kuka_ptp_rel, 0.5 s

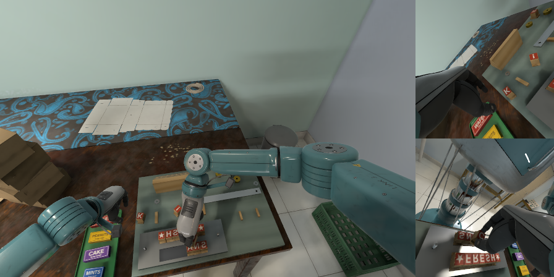R joints 63 14 -91 77 107 -76 -95, 314 -3 842, -11 5 -99, -86 49 12, 9, tips 15 30 124, 16 62 125, 6 45 63. L joints 19 42 -43 115 17 -65 41, 426 196 839, 0 1 -100, -98 21 0, 20, tips 15 -23 125, 16 -71 125, 6 -43 74. Torso joints 363. Base. Camera 130 -14 1420, 69 -12 -72, -18 -98 0

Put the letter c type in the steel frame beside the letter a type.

R: PTP_REL {A1 0.11, A2 -20.00, A3 -5.13, A4 -24.12, A5 -1.17, A6 -15.09, A7 -23.69}
R: GRIP(0.0)
L: PTP_REL {A1 0.12, A2 -0.06, A3 -0.01, A4 0.07, A5 0.03, A6 -0.20, A7 -0.01}
